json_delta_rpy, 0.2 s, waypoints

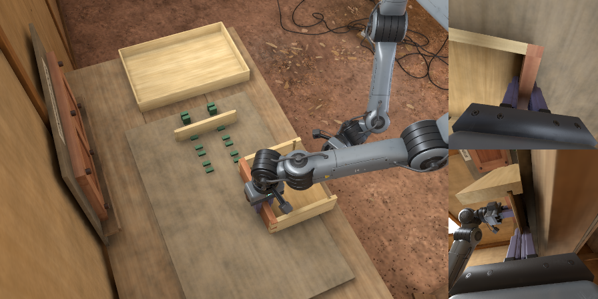R 350 6 32, 94 33 0, 0 0 -100, 4. L 534 57 52, 0 1 -100, 100 -1 0, 22. Base. Camera 839 526 1180, -21 -51 -84, -92 39 -1

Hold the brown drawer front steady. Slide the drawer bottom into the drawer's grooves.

{"right": {"position": {"x": 5.4, "y": -0.1, "z": -0.1}, "rotation": {"roll": 0.0, "pitch": -0.3, "yaw": 0.0}, "grip": 0.00}, "left": {"position": {"x": -0.1, "y": -0.1, "z": 0.0}, "rotation": {"roll": -0.2, "pitch": -0.1, "yaw": 0.0}, "grip": 0.00}, "base": {"forward": 0.1, "left": 0.0, "turn_left": 0.0}}
